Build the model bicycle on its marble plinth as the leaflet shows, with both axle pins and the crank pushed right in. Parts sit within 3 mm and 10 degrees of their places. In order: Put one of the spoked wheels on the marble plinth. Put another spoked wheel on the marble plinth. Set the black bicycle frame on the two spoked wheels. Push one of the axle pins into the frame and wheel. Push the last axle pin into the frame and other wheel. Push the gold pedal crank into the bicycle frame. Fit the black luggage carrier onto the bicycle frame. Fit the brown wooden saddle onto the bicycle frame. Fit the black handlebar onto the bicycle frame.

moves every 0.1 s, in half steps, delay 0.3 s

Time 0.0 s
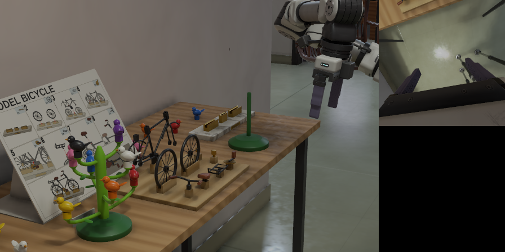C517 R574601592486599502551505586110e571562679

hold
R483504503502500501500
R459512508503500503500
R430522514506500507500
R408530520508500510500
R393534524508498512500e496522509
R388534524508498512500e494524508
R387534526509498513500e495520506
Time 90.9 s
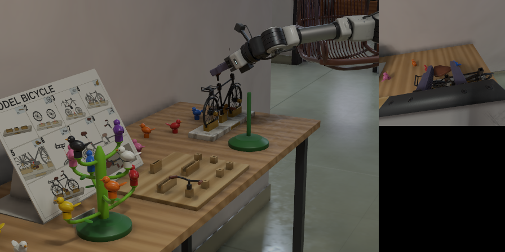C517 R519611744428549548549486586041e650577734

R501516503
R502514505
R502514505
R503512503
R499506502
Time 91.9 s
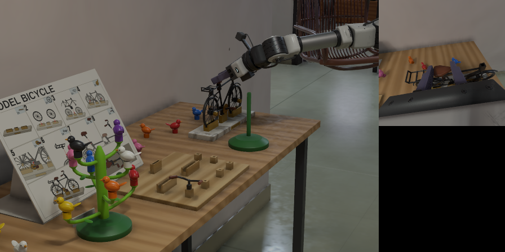C517 R519617746427549548548486587041e650581735

R505500498
R505500498
R503500497
hold
hold
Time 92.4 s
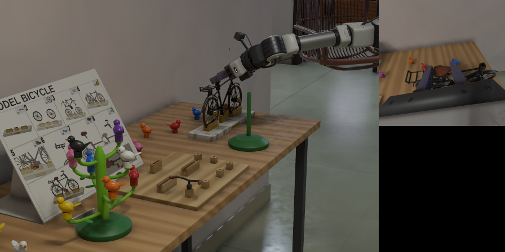C517 R519617746427549548548486587041e651581735

R500500500
hold
R500500500500500500510
R500500500500500500509
hold
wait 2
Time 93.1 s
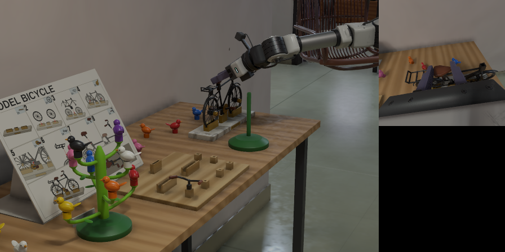C517 R519617746427549548548486587043e651581735

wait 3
R516490490
R530480476
R529480460
R515492448497500501474e503488497
R498504422496500500500e478494501
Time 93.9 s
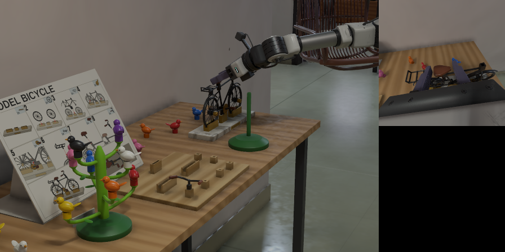C517 R521616745427549548548486587050e654579735

R490512401496500500500e455498502
R485516388496500500500e440500501
R483518387496500498500
R483518387496500498500
R481518386496498500500
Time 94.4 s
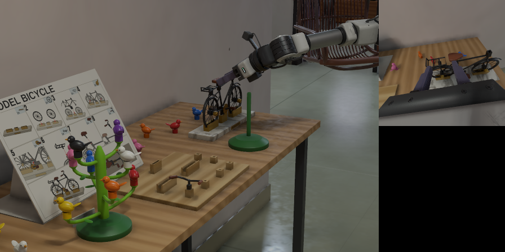C517 R523615726427550546548489587035e647578735

R481520386496498500500e404504483
R483520387496500500500e399500476
R484518385496500500500
R481518386496500500500
R481520386496500498500
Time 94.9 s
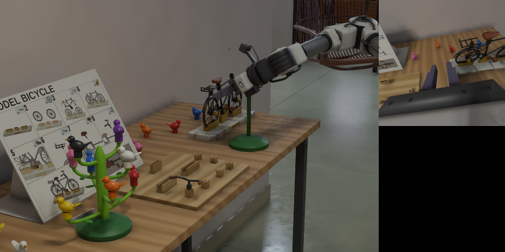C517 R518620696427552544547492588024e623579732

R483522387496500498500
R486520386496500500500e398510439
R486520386496500500500
R486522386496500498500e408492421
R486524386495498498500e416478409
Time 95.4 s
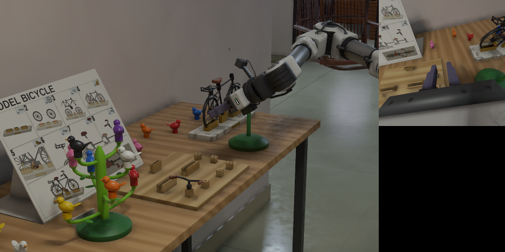C517 R513625666427553542547495588024e595583719

R486522386496498500500e424464402
R488522385496500500500e429480400
R488522385496500500500e435500400
R486524386494500499500e444496396
R485524388e452498397
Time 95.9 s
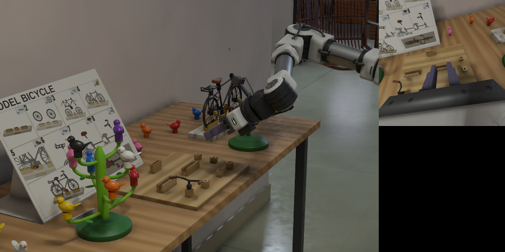C517 R509631636426554540547499588024e573578695

R485522392496498500500e459516400
R487524408e470522421
R485520432
R485516465498500499500
R485512493
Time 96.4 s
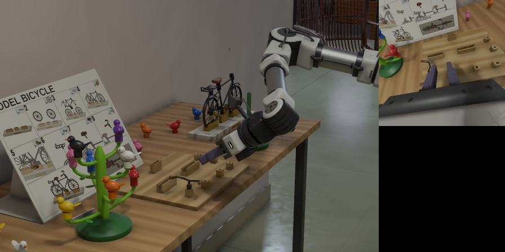C517 R506637607426556538547502588024e561581670

R489508504
hold
hold
hold
hold
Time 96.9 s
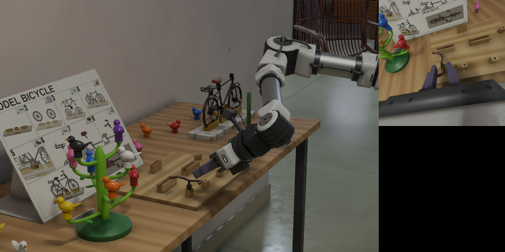C517 R502640601427557537547503588024e560583665

R489510504
R478518510
R475522513
R477520512499498502500
R480518511
R482514510
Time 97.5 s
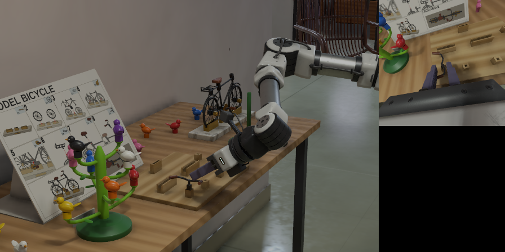C517 R499642602427557537547503588024e560585666

R489506506
hold
R500500500
R500500500500500500476
hold
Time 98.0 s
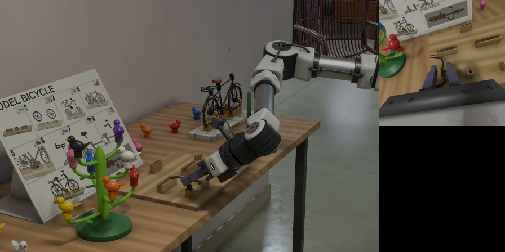C517 R495646604426556536546503589024e560586667

hold
hold
hold
hold
hold
hold
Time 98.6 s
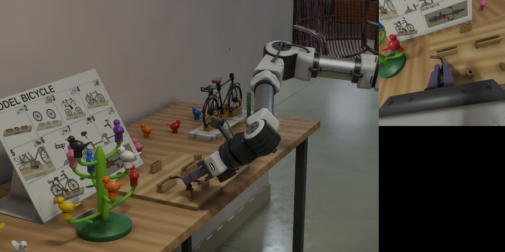C517 R495646604426556536546504589008e560586667

R500482500
R501462503
R504458520503500499500
R512466543
R518468567503502499500
R522466587505502498500
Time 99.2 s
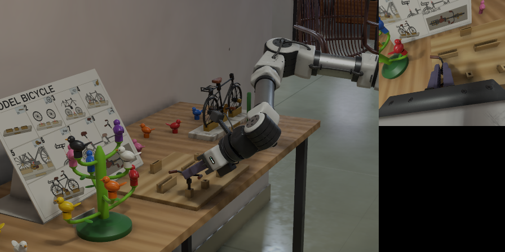C517 R496640605426556537546503589008e561583669

R525466599505500498500
R528466603505500498500e553458587
R527466605506502496500e559458584
R527468605506502496500e565462580
R527470605e572466579
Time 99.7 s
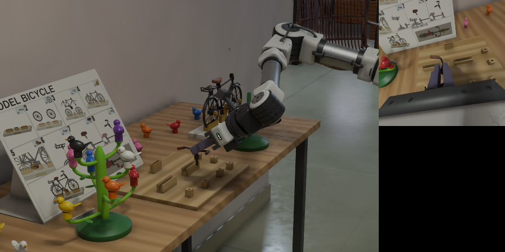C517 R502631628427556539546499589008e570575689

R527470605503500497500e575488582
R527466605506500496500e578506584
R527468606506502496500
R525468606505502498500
R526468604505500498500e593500562
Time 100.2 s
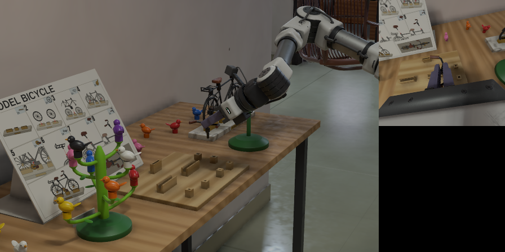C517 R509623655429557542546493588008e589569710

R527468605505500498500e594520560
R527468606505502498500
R525468606505502498500
R525466606505500498500
R525468606505500498500
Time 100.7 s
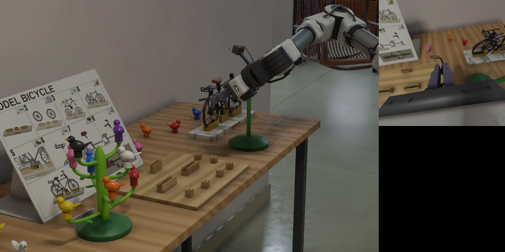C517 R516615683431557545547488587008e614570726

R525470606505502498500
R523470605505502498500e584492509
R520472606506500496500e579492505
R518472607506500496500e571498504
R517476609505500498500e561502501
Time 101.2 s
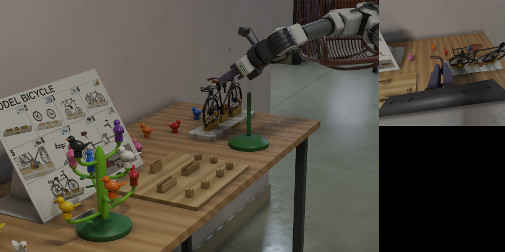C517 R523607710432556548547483586008e638569732

R514480610505502498500
R511484611505502498500
R509488612505500498500
R507492611505500498500
R507502600505500498500
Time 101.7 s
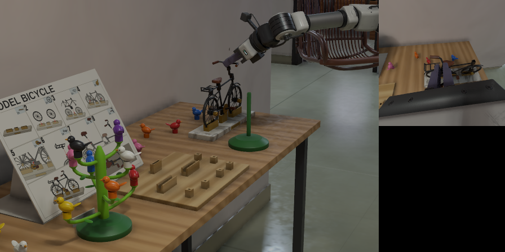C517 R527601739434555551547477585008e653569732

R507510587e513510501
R507518558503500499500e508508501
R506520531e504508502
R504518511e503514503
R502516505e501510503
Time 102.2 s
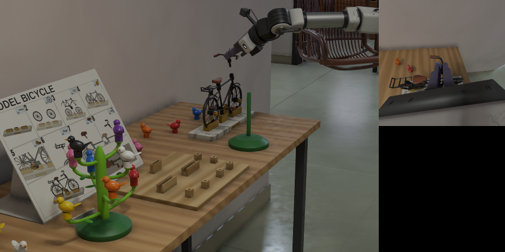C517 R529602763435555553547474584008e658573733

Re497504501
R502504501
hold
hold
hold
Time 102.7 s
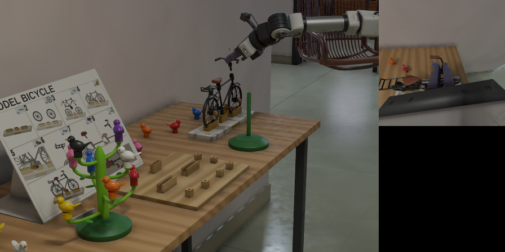C517 R529605765435555553547473584008e658575733

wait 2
R499508502497500501500
R500516504495500502500
R501518507
R502516505
R503514503498500499500
R503516503
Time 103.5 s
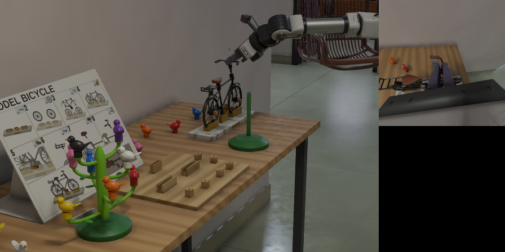C517 R529608765435555552547476585008e659577734

R502516505
R502514505
R501508503
R502504501
R500502500
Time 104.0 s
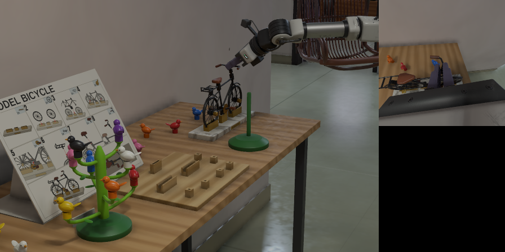C517 R530612766435556551547476585008e659579734

hold
hold
hold
R500500500500500500512
hold
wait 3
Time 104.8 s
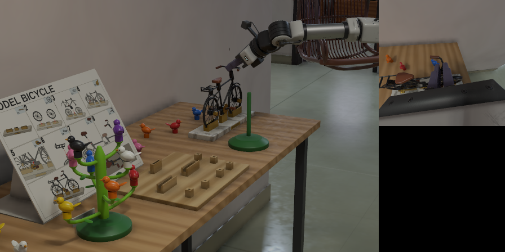C517 R530612767435556551547476585008e659579734

hold
R507494494
R521482483
R536472470499500502540
R549470461495500506540
R559478452489500510540
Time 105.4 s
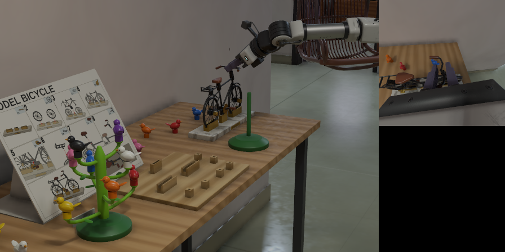C517 R531612766435556551547476585020e661578734

R568490443483500514540e580512479
R570498442482500516540e586520475
R565502444483500514540
R554504454486500511540
R537506466490500508540
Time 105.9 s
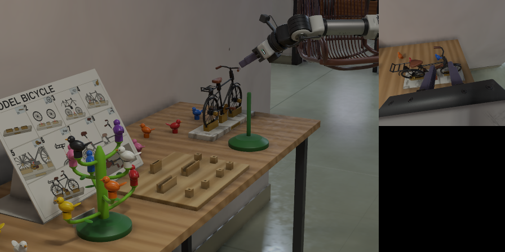C517 R546606754430555547548488587045e680580729

R522504481493500506529
hold
hold
hold
hold
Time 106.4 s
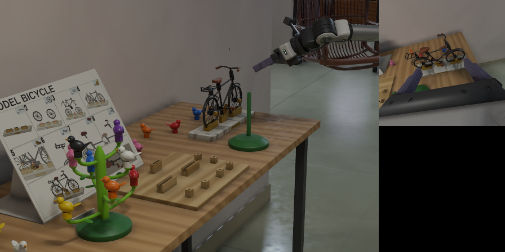C517 R556607745426553542549500587110e690585725

hold
hold
hold
hold
hold
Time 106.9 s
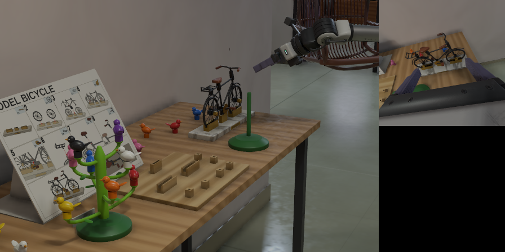C517 R556607745426553541549500587110e690585725

hold
hold
hold
